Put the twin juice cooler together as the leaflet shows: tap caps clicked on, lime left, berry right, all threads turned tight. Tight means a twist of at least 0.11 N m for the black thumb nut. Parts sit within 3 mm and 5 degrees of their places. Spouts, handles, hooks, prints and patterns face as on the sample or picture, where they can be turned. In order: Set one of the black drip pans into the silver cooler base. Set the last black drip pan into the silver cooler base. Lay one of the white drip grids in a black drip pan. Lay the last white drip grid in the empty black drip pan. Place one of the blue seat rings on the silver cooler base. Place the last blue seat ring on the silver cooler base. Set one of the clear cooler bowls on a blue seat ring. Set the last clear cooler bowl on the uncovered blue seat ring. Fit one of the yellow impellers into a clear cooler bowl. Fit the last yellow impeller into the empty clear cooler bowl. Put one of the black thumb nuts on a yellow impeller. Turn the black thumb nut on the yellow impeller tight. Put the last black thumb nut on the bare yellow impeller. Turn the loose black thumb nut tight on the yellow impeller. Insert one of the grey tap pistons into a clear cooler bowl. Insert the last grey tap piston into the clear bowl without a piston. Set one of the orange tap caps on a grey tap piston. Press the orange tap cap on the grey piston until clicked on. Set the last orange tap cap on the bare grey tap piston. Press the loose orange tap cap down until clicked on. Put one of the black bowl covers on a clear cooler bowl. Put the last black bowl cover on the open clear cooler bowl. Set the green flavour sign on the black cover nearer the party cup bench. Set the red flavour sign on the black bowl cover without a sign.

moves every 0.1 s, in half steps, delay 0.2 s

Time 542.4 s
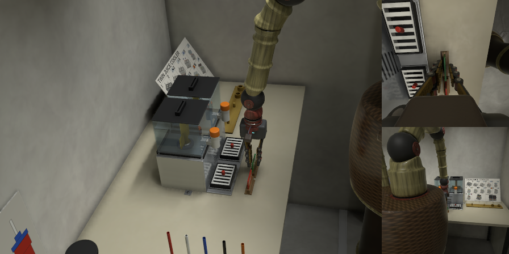C536 R531783570500600500596500473018e561614558

hold
hold
hold
hold
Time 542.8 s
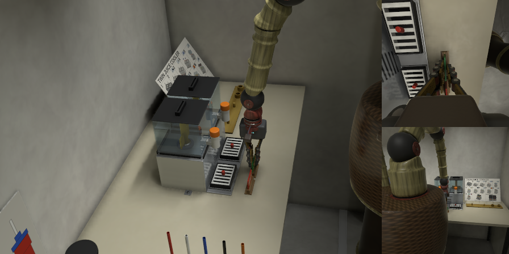C536 R530783570500600500596500473004e561614558

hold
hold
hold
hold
